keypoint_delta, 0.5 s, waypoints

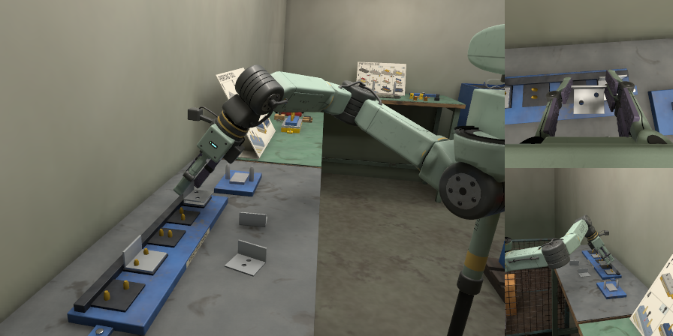R -124 280 736, -57 81 16, 26 0 97, 55. Camera 364, 1 32 95, 100 -3 0

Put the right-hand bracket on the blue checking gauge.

R475517475503497498490498482
